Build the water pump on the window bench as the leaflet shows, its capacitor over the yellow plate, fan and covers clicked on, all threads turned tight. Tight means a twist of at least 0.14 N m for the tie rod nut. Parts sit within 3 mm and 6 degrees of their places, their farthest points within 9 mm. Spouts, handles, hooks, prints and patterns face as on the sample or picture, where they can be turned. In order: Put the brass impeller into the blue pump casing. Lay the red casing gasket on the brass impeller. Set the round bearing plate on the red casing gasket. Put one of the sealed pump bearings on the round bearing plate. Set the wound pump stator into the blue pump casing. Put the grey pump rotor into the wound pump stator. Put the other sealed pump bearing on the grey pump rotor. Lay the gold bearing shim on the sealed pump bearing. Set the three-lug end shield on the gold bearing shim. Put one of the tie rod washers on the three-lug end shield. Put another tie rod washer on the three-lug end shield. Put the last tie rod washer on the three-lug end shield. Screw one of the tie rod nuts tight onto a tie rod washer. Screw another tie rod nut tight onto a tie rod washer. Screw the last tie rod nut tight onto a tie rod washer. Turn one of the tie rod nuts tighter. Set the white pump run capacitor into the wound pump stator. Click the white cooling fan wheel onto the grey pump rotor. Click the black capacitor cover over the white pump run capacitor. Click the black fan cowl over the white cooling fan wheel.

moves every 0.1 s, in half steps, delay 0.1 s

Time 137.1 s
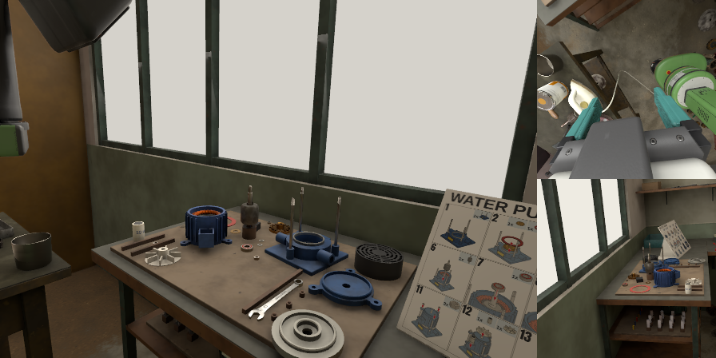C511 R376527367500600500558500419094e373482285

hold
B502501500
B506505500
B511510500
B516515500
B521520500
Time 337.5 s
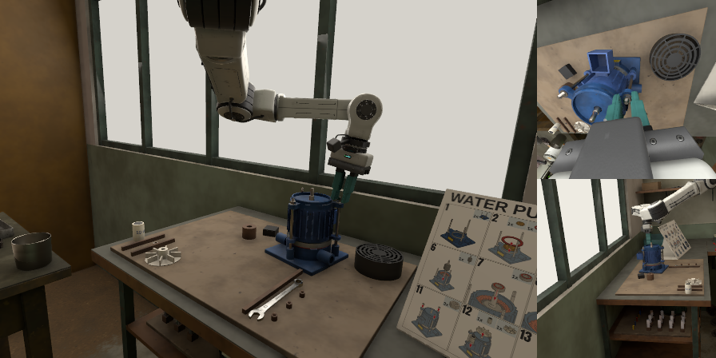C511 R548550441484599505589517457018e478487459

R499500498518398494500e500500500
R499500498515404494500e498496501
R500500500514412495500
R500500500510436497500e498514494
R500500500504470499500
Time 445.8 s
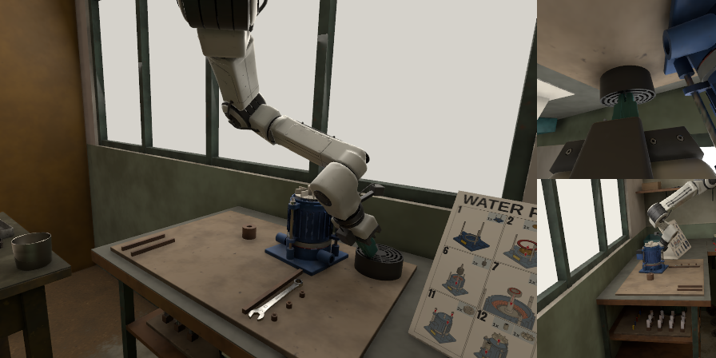C511 R567578424554577535446500584001e487490458

Re580444511
Re584442506
Re585446497
Re585450490
Re584450486
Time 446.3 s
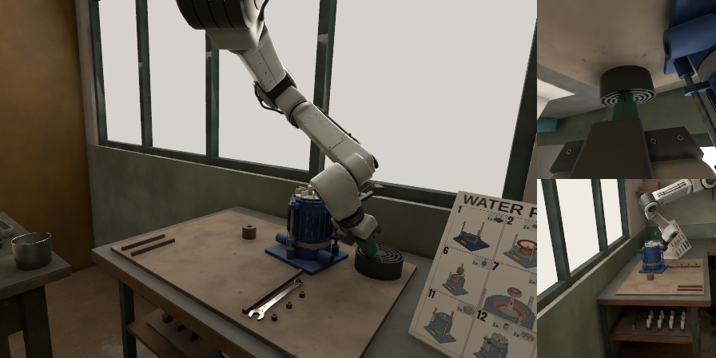C511 R567578424554577534446501584001e508475459

Re585454477
Re585458470
Re583462464
R500496500e557470473
R500486500501498502500e518478494
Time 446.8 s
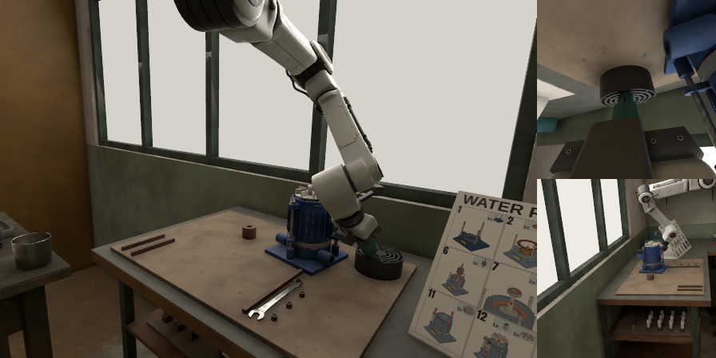C511 R567578424554577535446500584001e528464452

R502472503497492502500e484482512
R504464509492484503500e463478524
R509454523489476505500e451472528
R520442537486470508500e442464530
R527436550484462509500e452454525
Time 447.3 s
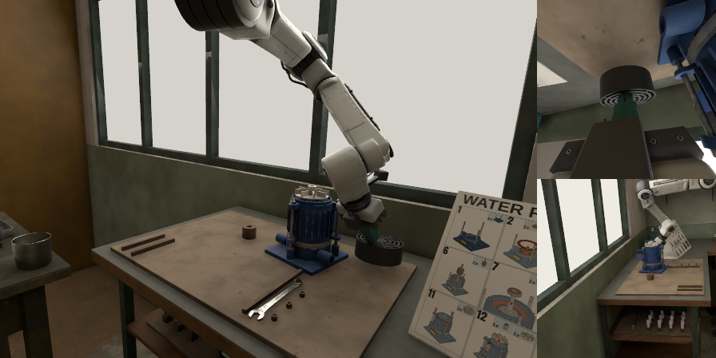C511 R569567429544582537432504573001e518457458

R531430559484458509500
R527428560487454509500
R520428557489454508500
R509432550492454509500
R502436543493454508500
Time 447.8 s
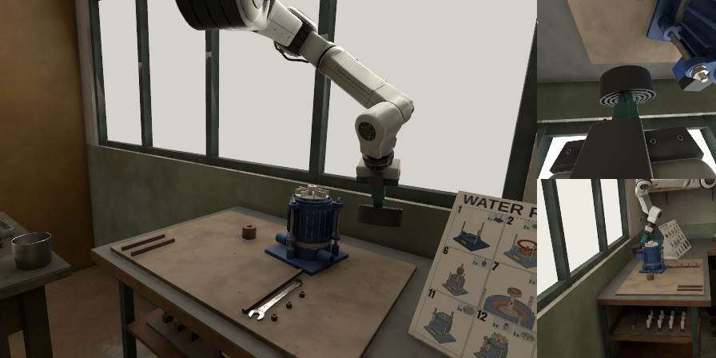C511 R575548444521589541408504539001e514442459

R492442533498456507500
R482448526500458507500
R473454517502460506500
R467456509502460506500
R455456503505460506500e496472495
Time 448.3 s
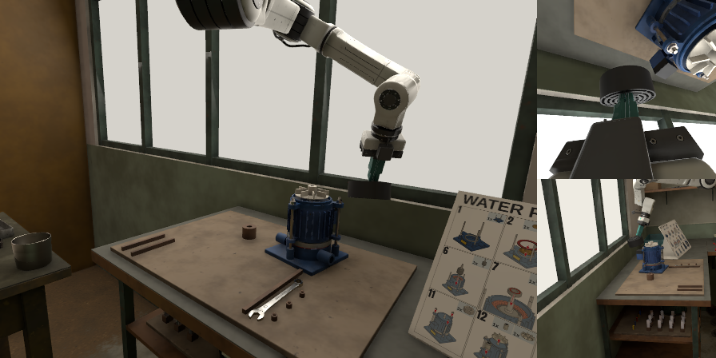C511 R570535450498590544400498500001e512435459

R445456496506458505500e494466495
R432458488509454506500
R423462480512452506500
R418470473515454507500e490496503
R416480470515458507500e494504502
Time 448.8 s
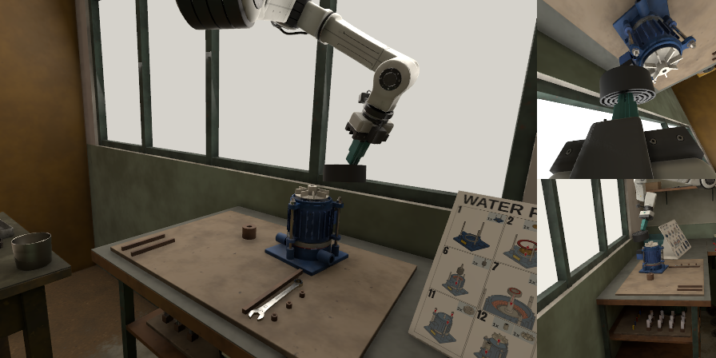C511 R551524447475585546409495459001e509429458

R424490471515462507500e500502500
R439500475515468507500
R459508481514474505500
R473514487511478502500
R482516493508484501500
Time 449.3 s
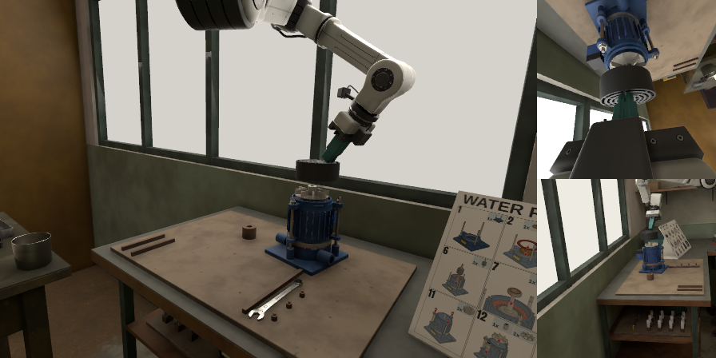C511 R537524441459578547424499435001e511431459

R492514496505490504500
R499508498
hold
hold
hold
hold
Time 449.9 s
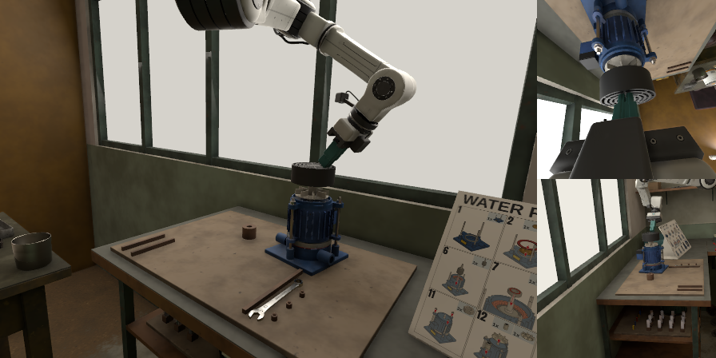C511 R536526440455576547427499431001e513434458

R500512500502500499500
R500526500
R500530500
R500524500499500498500
R500522500
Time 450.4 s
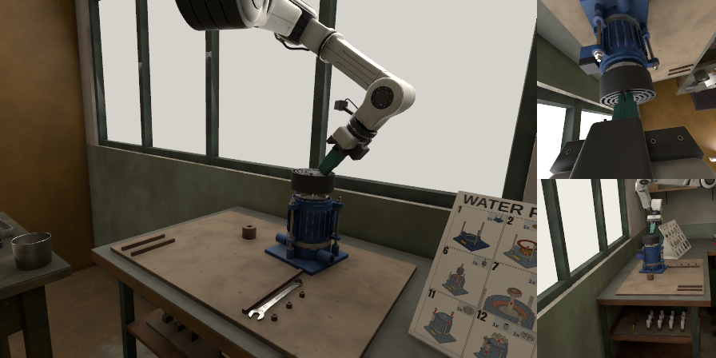C511 R536532441456577547427500431001e514439459

R500520500
R500520500
R499520498
R500516500
R502510499
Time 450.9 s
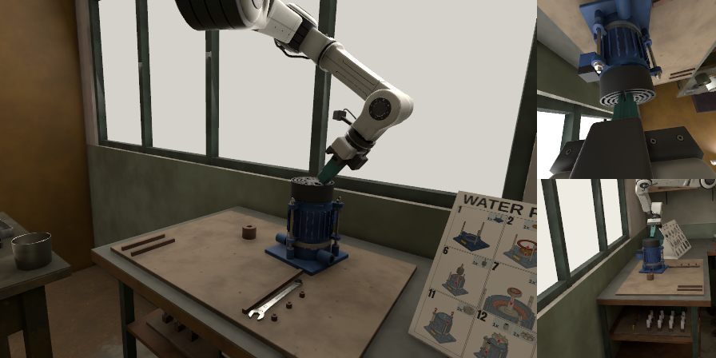C511 R536538441456577547427500431001e515443459

R500504500
hold
hold
R500502500500500500510
R500502500500500500507
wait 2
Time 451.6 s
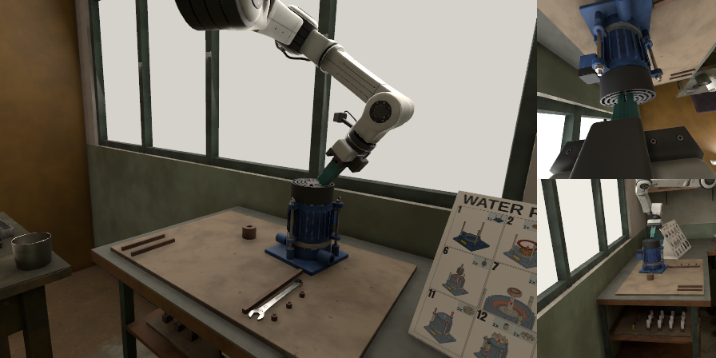C511 R536538441456576547427500431010e515443459

hold
hold
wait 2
Re497506502
Re478530511
Re465552516
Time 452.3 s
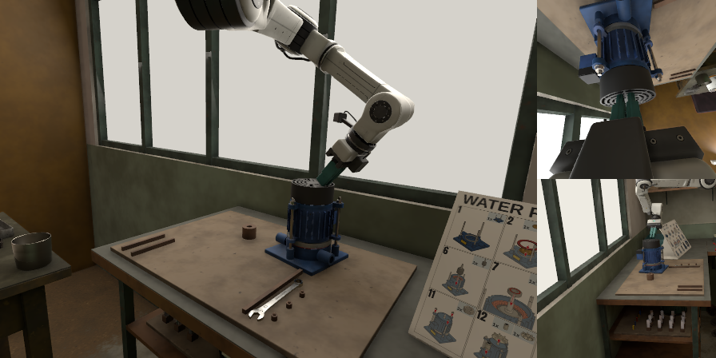C511 R536538441456576547427500431006e513446460

hold
hold
hold
R498490501496500495500
R497480502490500490500
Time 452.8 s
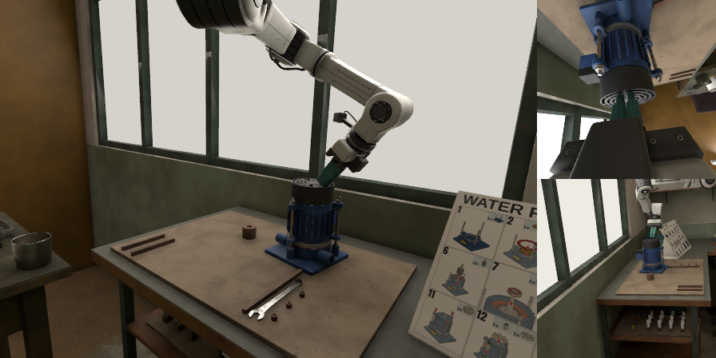C511 R536538440456577547427500431006e509450462

R490480507476500478500
R486488515461500464500
R500500503500500500500
R498498501
R498498501
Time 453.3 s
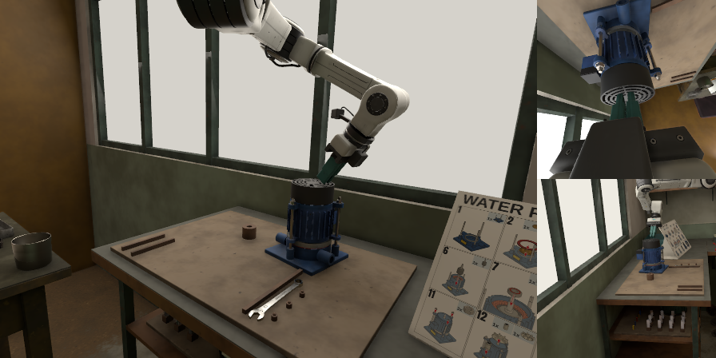C511 R537536440460580544426500432006e507448462

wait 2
R510496490
R527494475
R545492460
R553490451e573496471
R550492453e572482467
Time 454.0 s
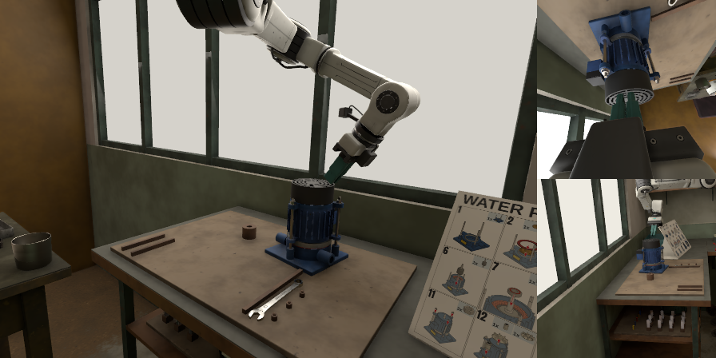C511 R543535434459580544427500432006e517449459

R540494463e557486473
R523496478
R513496488
R504502495
hold
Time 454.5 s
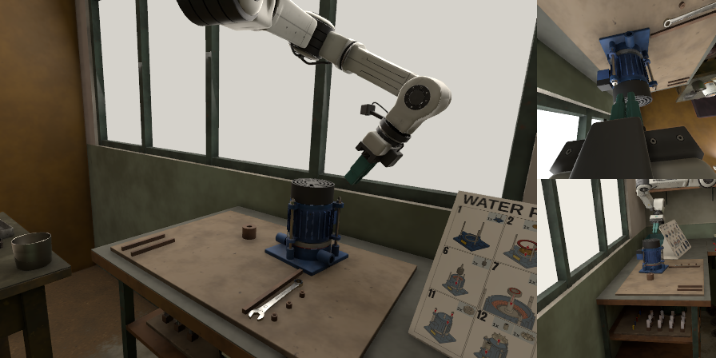C511 R551534427459580544427500432006e526448454

hold
hold
hold
Re492526506
Re481552511
hold
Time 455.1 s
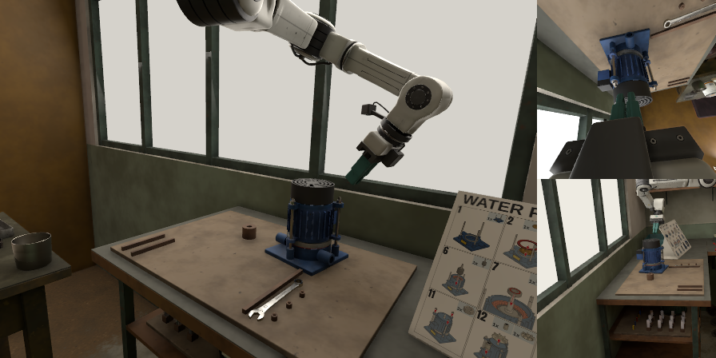C511 R551534427459580544427500432006e525449455

hold
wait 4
R500498500505488494500
R500500500512474486500e508488494
R500500500519462479500e514476492
R499498498524456475500
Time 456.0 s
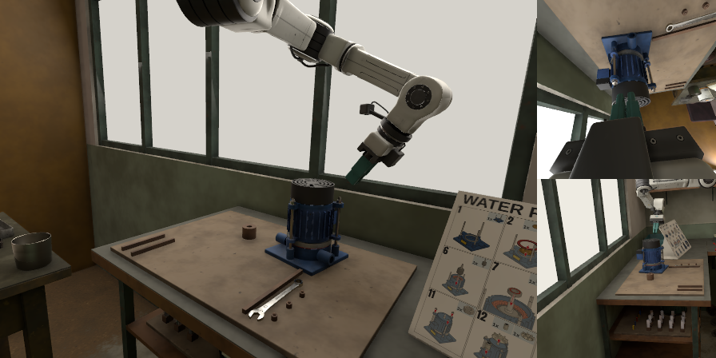C511 R551534427459580544436509424006e526447454

R500498500525452474500
R500502500524450472500e496508501
R500498500524450472500
R497498500524450472500
R500498500524450472500
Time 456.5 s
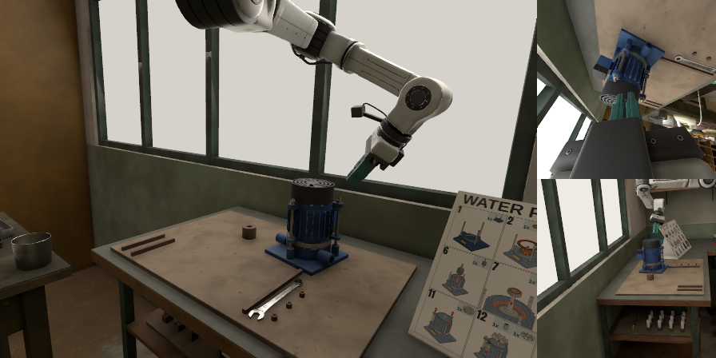C511 R551534427459580544481540410006e525448455

R500500500524450472500e497504502
R498500501524450472500
R497500502524450472500
R497500502524448472500
R498500501523448471500
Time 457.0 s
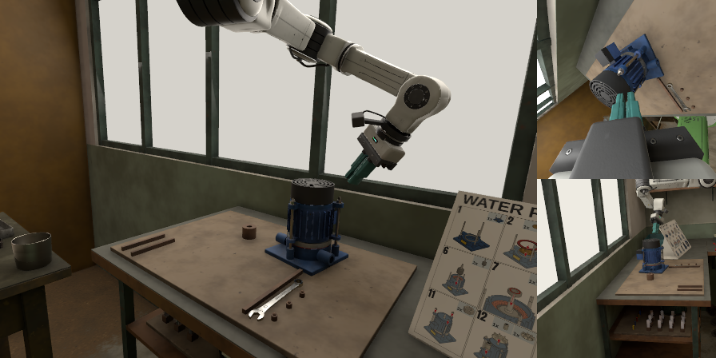C511 R551534427460581543534557425006e523450456

R497500502523450471500
R495500504522450472500
R494500505520450470500
R494500505520448470500
R493498508518448470500
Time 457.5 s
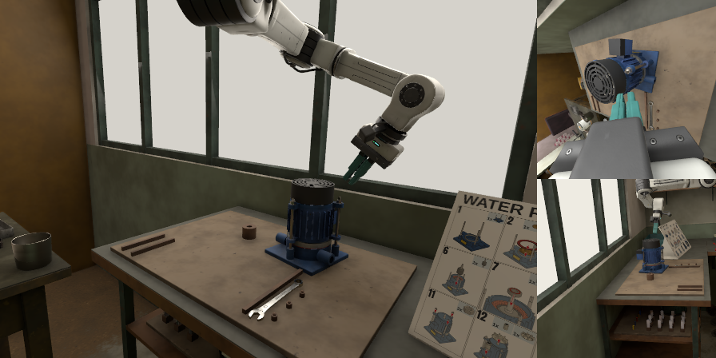C511 R550534428462583541577553464006e518453458

R492500509515448469500
R488500511515448469500
R485500513512448469500
R482498516509448468500
R478498521504448468500e410536519
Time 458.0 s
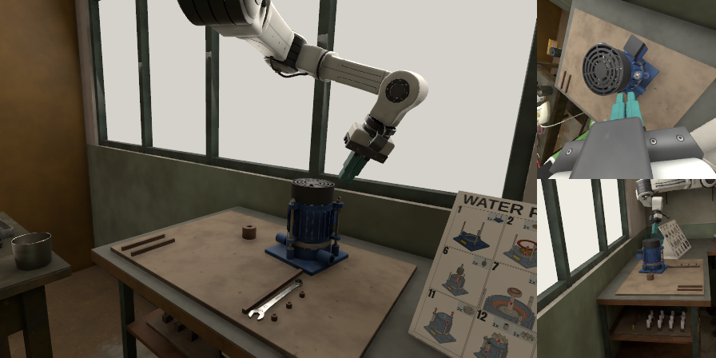C511 R547534431468588535595529513006e504457463

R470498530494452465500e376542517
R461496538486458463500
R453494544475474466500
R450496547469490468500
R458502541473500473500e355532468
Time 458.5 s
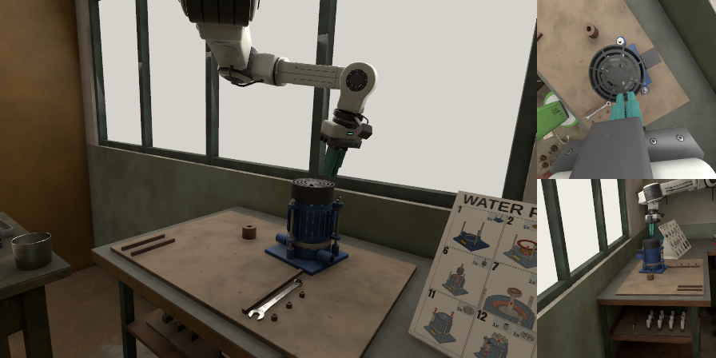C511 R537533441488598514589505545006e464464464

R473510527480502483500e406536470
R483516515488500491500
R490516507494500495500
R495512504
hold
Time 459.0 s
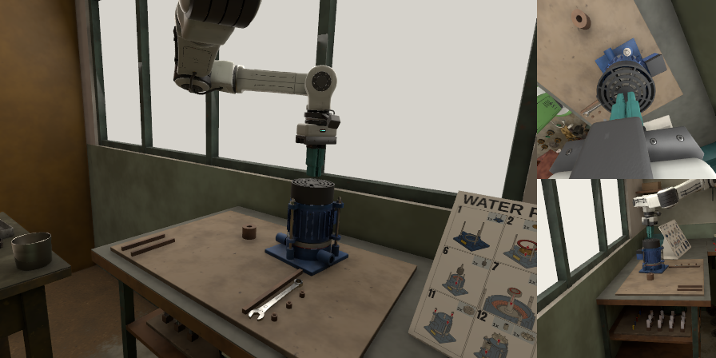C511 R531536446500600500590500544006e449471458

hold
hold
R500510500
R500520500
R500522500
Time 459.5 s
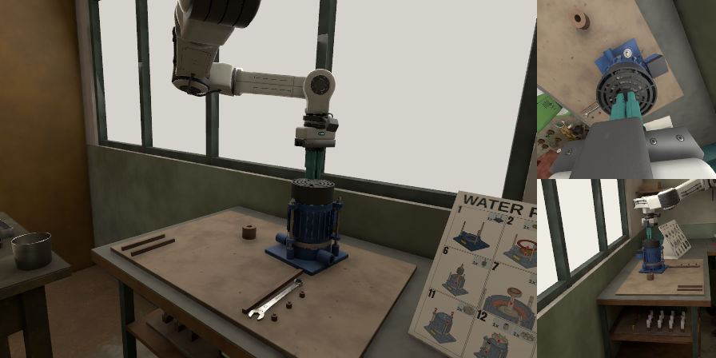C511 R531539447500600500590500544006e449472458

R500518500
R499518498
R499526498
R499528498
R502530499
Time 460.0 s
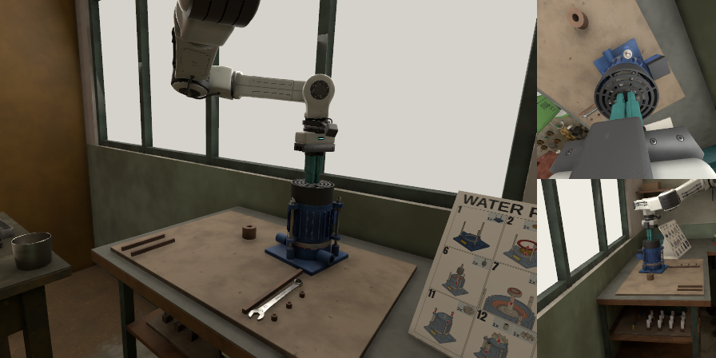C511 R531540447500600501590500544006e449473458

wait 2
R502510499499500498540
R502488499499500498540e498490501
R504452502499500498540e505472506
R508422504500500500540e507456512
R508422504500500500540e508456511
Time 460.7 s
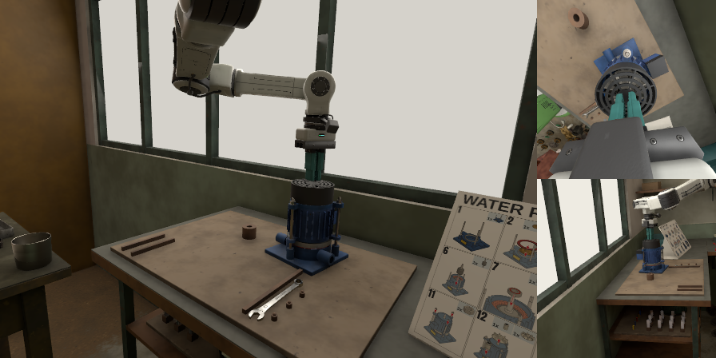C511 R532534447501600500590499544018e450468459

R508438504500500500540
R505460504500500500540
R502478503500500500540e503504500
R501492502500500500540
R500498500498500501535
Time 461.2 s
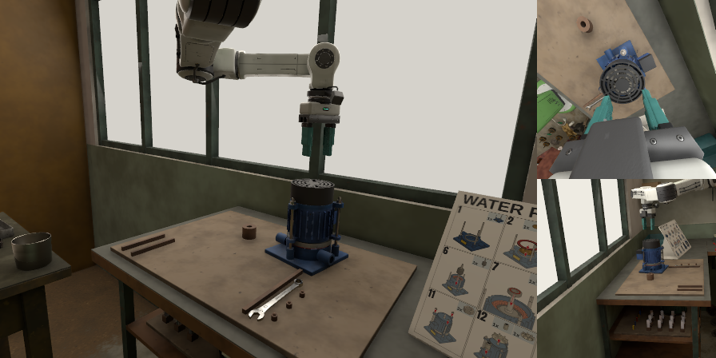C511 R533521448501600500590499544063e451465460

hold
hold
hold
hold
hold
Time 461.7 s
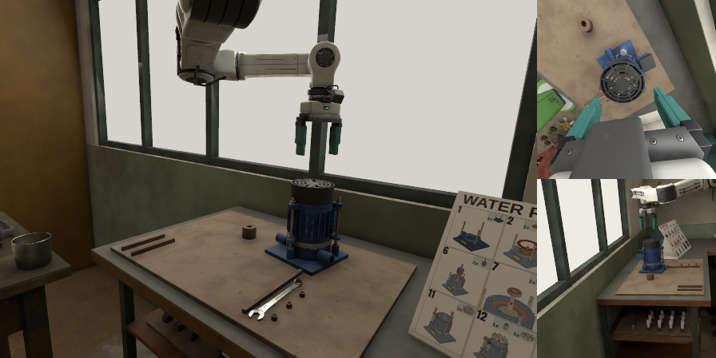C511 R533521448500600500590500544094e451465460

hold
hold
hold
hold
hold
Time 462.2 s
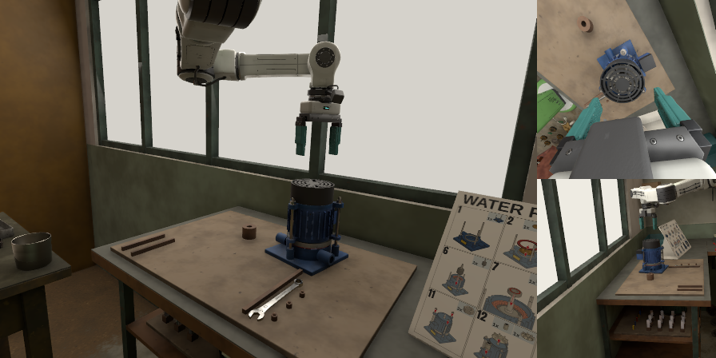C511 R533521448500600500590500544094e451465460

hold
hold
hold
hold
hold
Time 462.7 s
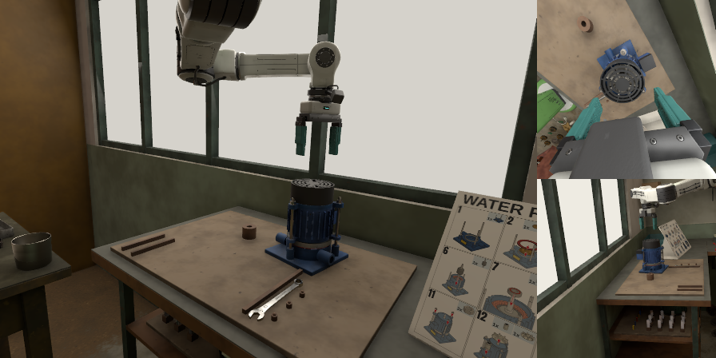C511 R533521448500600500590500544094e451465460

done
